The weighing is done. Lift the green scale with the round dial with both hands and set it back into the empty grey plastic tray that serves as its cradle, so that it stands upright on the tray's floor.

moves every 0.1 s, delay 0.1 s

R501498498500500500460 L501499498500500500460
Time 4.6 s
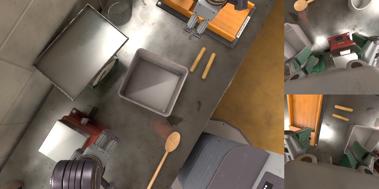C585 R542669321500600499448499414112e642605303 L468665218500600500450500414112e479622119

R500498499501499503460 L501499500501504501460
R499497499501497508460 L501500501502511502460
R500496499501495513460 L502501503502519504460
R500495499502493519460 L502502505503526506460
R499494499501492521475 L503502506503530508460e499503500
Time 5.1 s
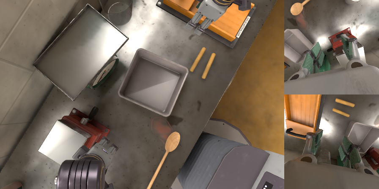C585 R542668321486599500454494412056e648609304 L468666220496600503432499426058e478623119

R497493499500492521500 L502503506502531508460e500500500
R496494498500492520500 L502503506501530508468
R495495497500493519500 L501503505501528508500
R495494497499493518500 L501503504500527508500
R494493496498492519500 L502503504499527509500
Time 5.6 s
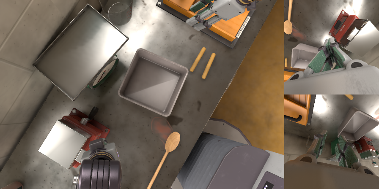C585 R540666321449586496473479406036e665636307 L469669224485598511404488474000e478624118

R493493495497491520500 L502503505499528510500
R491493494496490520500e501548496 L502503505499530511500e500500498
R487492492495489520500e497539496 L501503504498530513500
R483492490495488519500 L501504503498530514500
R481492489495488517500 L502505503497530514500
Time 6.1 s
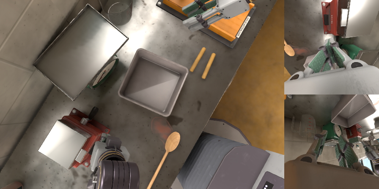C585 R533663318424561478501467406036e667664305 L470671227472594519410468528000e478625116

R482493490495490513500 L501505504496530514500
R485493491496492509500 L501504504495530516500
R488494492497493506500 L501505503495528517500e501498497
R489495492498494504500 L502505503495528517500
R490496493499495503500 L502505503494527518500
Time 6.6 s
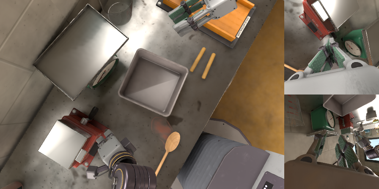C585 R524660314419543461523462410036e663666307 L470675230459586531451451572000e478626113

R490497493499496503500e484509504 L501506503493526519500
R488497492498495502500e479513504 L500506503492526520500
R485496490498493502500e472515505 L500506503491525520500
R481495488499492501500e464515506 L500505503492522519500
R478496488500492500500 L501505503492519518500
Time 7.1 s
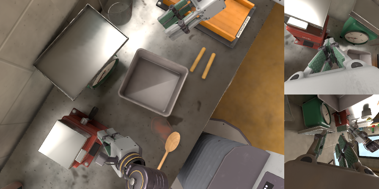C585 R516659310422539450535461415036e653670309 L470679232448575541510457590000e478625111

R477496487501492499500 L501505503492518518500
R475497485502491497500 L501505504491518518500
R474497485503490495500 L500505504491517518500
R472498484506490493500 L500505505490517519500
R472499483508490492500 L500506505489517520500e502492509
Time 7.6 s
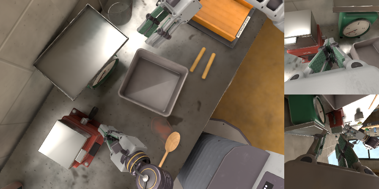C585 R502658303435545439548461421036e629676311 L470682235439562549551483584000e478623113

R471500482510489491500 L500506506488517522500
R471501482513489489500 L500506507488518523500
R471502482515489488500 L500507508487518523500
R473503483517489488500 L500508509486517524500
R476503484518490489500 L500507510485516526500
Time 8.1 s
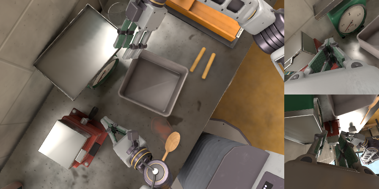C585 R486660294460570440558468425036e599667309 L470687240433548557574529561000e480619118

R479503486519491490500 L500507511485516526500
R481504487520491490500 L500507511485515526500
R482505488520491491500 L499507512485514527500e503499523
R483505489521491491500 L499507513485513528500e497514517
R484505489521492492500 L499508513484512528500e495520515
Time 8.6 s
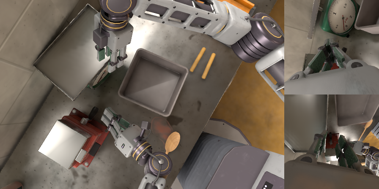C585 R475663287486592465567483428036e576652299 L469691247431531565558577525000e482615130

R485504489520492493500 L499507512485510527500e495522513
R488504491519493495500 L500505511487508525500e495524511
R491503493515495496500 L501504508490506521500e498516511
R494502495511496497500 L501502507493504515500e501505512
R497500497507497499500 L501501504496502509500
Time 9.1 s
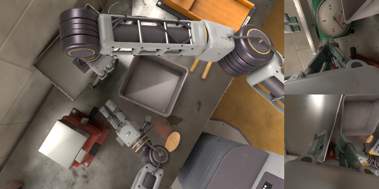C585 R467665283500600496575498434036e564642287 L468695253431516571519598496000e480625137

hold
R501499499
L501498499500500500500
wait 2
R502498499
R503497498 L501497499
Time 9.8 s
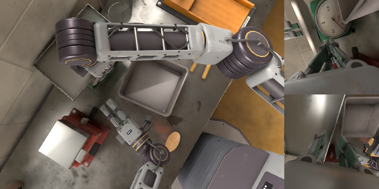C585 R466666283500600500576500435036e562641285 L468696254431514571514599493000e481625139

hold
hold
L501498499
hold
R501500499
R503509500
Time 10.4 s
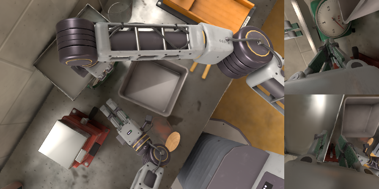C585 R467666282500600500576500435036e563641286 L468696254431514571514599493000e481625139

R504519501
R503518501499500500500
R501510499
R501503499
hold
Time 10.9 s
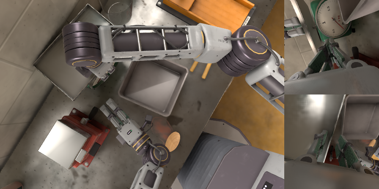C585 R467673283500600499576499435036e564645288 L468696254431514571514599493000e481625139

hold
R501499499500500500464
R501499499
hold
hold
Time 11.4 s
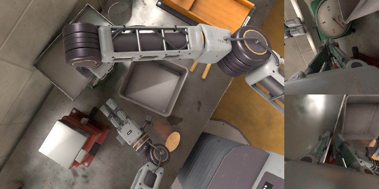C585 R467673283500600499576499435010e564645288 L468696254431514571514599493000e481625139

hold
hold
R503497498
R503494498
R503492499
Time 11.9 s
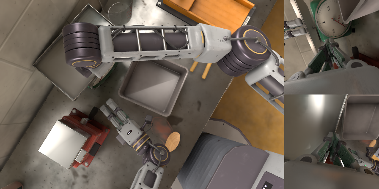C585 R467673283500600500576500435003e564645288 L468696254431514571514599493000e481625139

R504491501500497500500
R507490503500495500500 L501498499
R511492505500492500500e506495505
R514491507501489501500e510493510 Le500502501
R516492508501488501500e511491511
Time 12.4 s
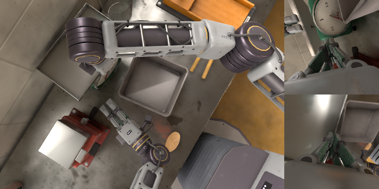C585 R470672285500600499582499443003e566644290 L468696254431514571514599493000e481625139

R516493507500489500500e510493509
R513494505500492500500
R509496502501496500500
R507499499501498500500
R507502497e504500503 Le500501501
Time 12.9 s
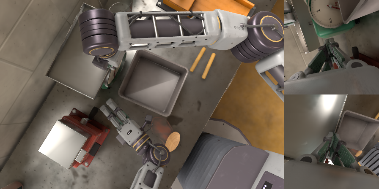C585 R476671288500600499590499457003e573643296 L468696254431514571514599493000e481625139

R505502497e504496502
R503504498500500500518e500497500
Re500498499
hold
R501499499
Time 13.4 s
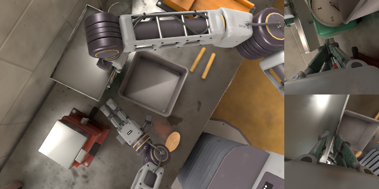C585 R478673288500600499590500457024e575642298 L468695254431514571514599493000e481625139

R502499498
R501493499
R501486499
R501480498
R501477498e496486494
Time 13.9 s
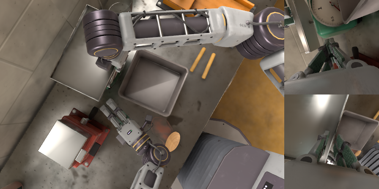C585 R478670288500600500590500457024e575641297 L468696254431514571514599493000e481625139

R501484499
hold
R501498499
hold
R501498499500501501476
R503498497497503504500
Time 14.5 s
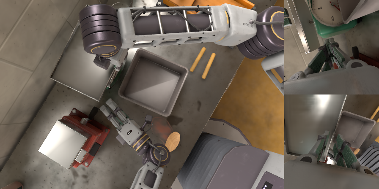C585 R478665288500600500590500457024e574637296 L468696254431514571514599493000e481625139

R505499494493506509500
R508499491489511514500
R510499489487515517500
R511499489486516518500
R511500490486517518500e543521521
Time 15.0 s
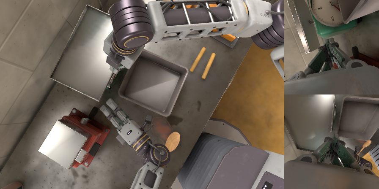C585 R481665284476596485579511440000e586644305 L468696254431514571514599493000e481625139

R511500492485518518500
R511501493485519517500
R511502496485519516500
R512503499485519515500
R512504501484519513500
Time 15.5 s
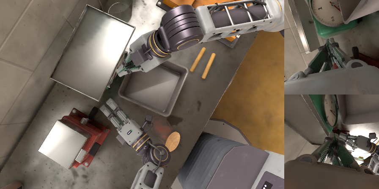C585 R487666281441577477549512413000e612654314 L468695254431514571514599493000e481625139

R512505503482519512500
R511505505481518511500
R511506507480517510500
R511507509479517509500
R510508510478515509500e531499496
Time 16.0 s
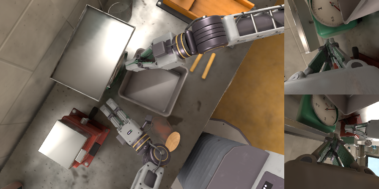C585 R493670285419554479515485402000e635660315 L468696254431514571514599493000e481625139

R510508511477514509500e528498495
R510509512476513509500e526496495
R509510513476511509500e522498495
R508509514476511509500
R507509514478510508500
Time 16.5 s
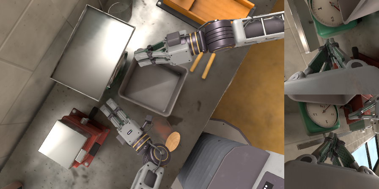C585 R498675292407531482497445417000e652658312 L468695254431514571514599493000e481625139

R506509512481508507500
R505508511485506505500
R504507510488505504500
R503506508491504503500
R502505505494503502500e501512498 Le499501501
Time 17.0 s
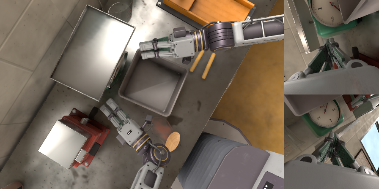C585 R501681299402516488495422438000e658658310 L468696254431514571514599493000e481625139

R501504504495503502500e500516498 Le500501501
R501504504494503502500e500516496
R501503504494504502500
R501505504494504501500e500519496 Le501501501
R502506506492505501500e501520495
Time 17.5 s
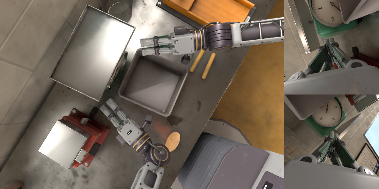C585 R502684303401512491495415448000e659664309 L468695254431514571514599493000e481625139

R501505507491505502500e500525493
R501507508489506502500e500531491
R501510510485507501500
R499511512480509500500
R499513513477510499500
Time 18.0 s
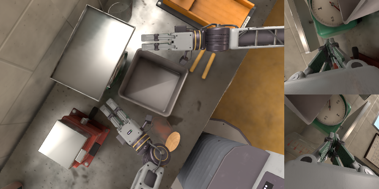C585 R502689308400509499492405469000e660677305 L468696254431514571514599493000e481625139

R499514513477509498500
R498511510481507498500
R498507506486505498500
R499503503491503499500
R500500501
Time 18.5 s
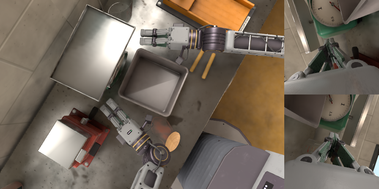C585 R501696314401514509486401505000e657696296 L468696254431514571514599493000e481625139

hold
R500498498500500500500
hold
R496498499 L497499501
R487500503501500499500 L490500505
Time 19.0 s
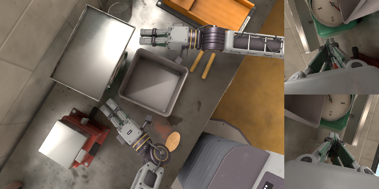C585 R500696315401514509486401507000e657697296 L468696254431514571514599493000e481625139

R476503507 L482502511
R467503510 L474503516
R464502510e461502508 L471503519
R465500509 L472502518
R470498507 L477500516
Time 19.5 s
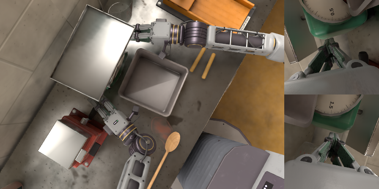C585 R484698320402515509486401506000e642699299 L456698263431514571514599493000e481628142

R476498502 L484498514500500499500
R483498497 L491498513
R490498493 L498497511
R495498493 L502498508
hold
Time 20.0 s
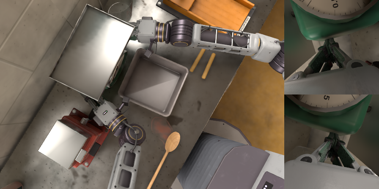C585 R474698321402515510485401506000e630701298 L449698269430515570515599493000e482630147

R497499492
hold
hold
R495495488 L506494510
R493491484 L508490513
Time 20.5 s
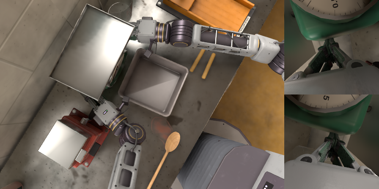C585 R474698321402515510485401506000e629702298 L449698269430515570515599493000e482630147

R494483483 L509482513
R495474481 L511473512
R496468480 L512465510
R495466481 L513464510
R495466482 L513463511501505501500
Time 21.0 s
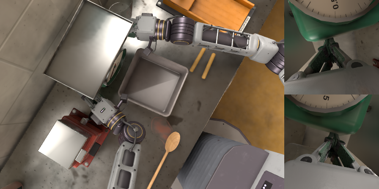C585 R474689321402516512484401506000e628702297 L448689270428516568515599493000e483626146

R496466482 L514463511
R502467479e496490507 L520465508
R510470475 L528469505
R519475472 L537473502
R526481470499495502500 L544478499
